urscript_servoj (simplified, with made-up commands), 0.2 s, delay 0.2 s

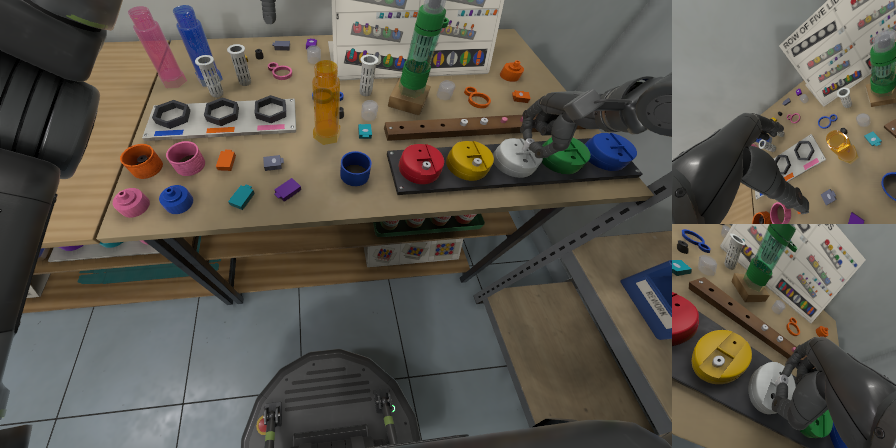R joints 81 85 -67 112 70 -58 32, 508 -419 867, 7 0 -100, 100 0 7, 3, tips 18 33 106, 19 59 108, 7 44 64, -10 42 58, -22 41 52. L joints 104 6 -47 74 44 -111 46, 604 26 1078, 0 0 -100, -100 0 0, 96, tips 15 12 123, 21 -106 124, 4 -106 125, -13 -107 122, -28 -104 102. Torso joints 171. Base. Camera 158 -11 1233, 50 -7 -86, -10 -99 2
right: servoj([1.4165, 1.4829, -1.1626, 1.9503, 1.2164, -1.0144, 0.5533])
right: rq_move(247)
right: set_thumb([0.018, 0.033, 0.106])
right: set_index([0.019, 0.059, 0.108])
right: set_middle([0.007, 0.044, 0.064])
right: set_ring([-0.010, 0.042, 0.058])
right: set_little([-0.022, 0.041, 0.052])
left: servoj([1.8097, 0.1006, -0.8201, 1.2993, 0.7652, -1.9378, 0.8073])
left: rq_move(0)
left: set_thumb([0.015, 0.012, 0.123])
left: set_index([0.021, -0.106, 0.124])
left: set_middle([0.004, -0.106, 0.125])
left: set_ring([-0.013, -0.107, 0.122])
left: set_little([-0.028, -0.104, 0.102])
set_torso([0.171])
set_base([0.000, 0.000, 0.0000])

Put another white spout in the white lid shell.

right: servoj([1.4045, 1.5229, -1.1645, 1.9591, 1.2426, -0.9908, 0.5271])
right: rq_move(255)
right: set_thumb([0.018, 0.035, 0.104])
right: set_index([0.020, 0.055, 0.106])
right: set_middle([0.007, 0.045, 0.064])
right: set_ring([-0.010, 0.042, 0.057])
right: set_little([-0.021, 0.041, 0.052])
